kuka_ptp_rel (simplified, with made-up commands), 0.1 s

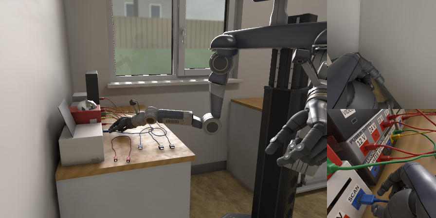R joints 63 11 -22 84 -28 -32 106, 459 -611 794, 82 -27 -50, -31 -95 1, 6, tips 15 32 125, 16 63 125, 6 44 74, -10 41 66, -22 39 60. L joints -1 27 20 121 5 -91 47, 526 265 995, 56 -47 -68, -65 -76 -1, 18, tips 15 -24 124, 15 -71 125, 6 -43 74, -10 -40 66, -21 -39 60. Torso joints 522. Base. Camera 934 437 1175, -60 -76 -23, -79 62 0

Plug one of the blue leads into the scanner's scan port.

R: GRIP(0.0)
R: SET_thumb({thumb_x 0.0, thumb_y 1.1, thumb_z 0.0})
R: SET_index({index_x 0.0, index_y -0.9, index_z 0.0})
L: GRIP(18.6)
